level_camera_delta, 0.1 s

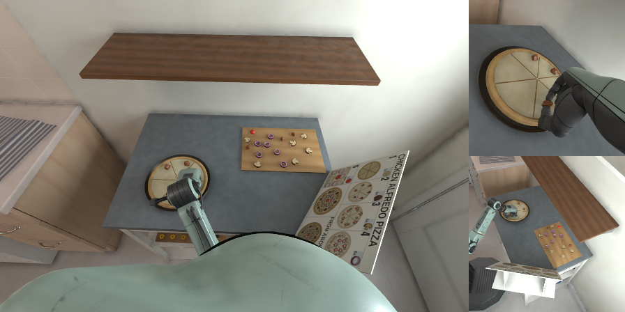R -176 748 372, 1 100 0, -13 0 99, 7, tips 22 37 128, 24 73 131, 8 52 85, -13 49 75. Base. Head 26 54. Camera 772, 0 81 59, 100 0 0

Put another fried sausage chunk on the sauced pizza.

R500508500500500501498t500501499i500499499m500500501r500500501 B500500500
